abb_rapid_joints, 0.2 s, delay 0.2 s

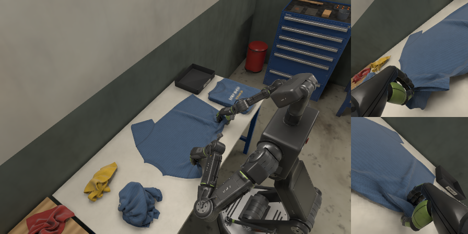R joints 47 54 -73 125 25 -73 70, 425 -184 46, 0 0 -100, 100 5 0, 46, tips 15 16 124, 21 78 125, 4 77 125, -12 78 122, -28 80 110. L joints 34 57 -49 143 29 -97 74, 369 216 123, 0 0 -100, -98 -18 0, 0, tips 15 -42 123, 21 -55 125, 4 -54 125, -12 -51 122, -28 -53 110. Torso joints 437. Base. Camera -40 863 1294, 45 -52 -73, -80 -60 -6
T_ROB_R: MoveAbsJ [47.0,54.4,-73.3,124.6,24.7,-73.2,70.2], vmax, fine, tool0;
T_ROB_R: g_MoveTo 46.0;
T_ROB_R: Set_thumb [14.7,16.4,124.0];
T_ROB_R: Set_index [21.4,77.6,125.4];
T_ROB_R: Set_middle [3.6,77.2,125.3];
T_ROB_R: Set_ring [-12.5,77.7,122.0];
T_ROB_R: Set_little [-27.9,80.1,109.5];
T_ROB_L: MoveAbsJ [34.3,56.9,-49.0,142.6,28.9,-97.4,74.4], vmax, fine, tool0;
T_ROB_L: g_MoveTo 0.0;
T_ROB_L: Set_thumb [15.0,-42.1,122.7];
T_ROB_L: Set_index [20.6,-55.4,125.1];
T_ROB_L: Set_middle [4.0,-54.4,124.6];
T_ROB_L: Set_ring [-12.3,-50.5,121.7];
T_ROB_L: Set_little [-27.7,-52.6,109.5];
Set_torso [437.0];
Set_base [0.0,0.0,0.0];

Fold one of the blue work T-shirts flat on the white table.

T_ROB_R: MoveAbsJ [50.6,57.4,-70.8,128.2,30.6,-76.2,69.2], vmax, fine, tool0;
T_ROB_R: g_MoveTo 46.3;
T_ROB_R: Set_thumb [14.8,15.9,124.0];
T_ROB_R: Set_index [21.3,77.7,125.4];
T_ROB_R: Set_middle [3.7,77.4,125.2];
T_ROB_R: Set_ring [-12.4,77.9,122.0];
T_ROB_R: Set_little [-27.9,80.3,109.5];
T_ROB_L: Set_thumb [16.2,-47.7,120.8];
T_ROB_L: Set_index [20.2,-50.2,123.3];
T_ROB_L: Set_middle [4.1,-52.9,123.9];
T_ROB_L: Set_ring [-12.3,-51.2,121.7];
T_ROB_L: Set_little [-27.5,-53.3,109.5];
Set_base [-0.1,0.1,0.0];
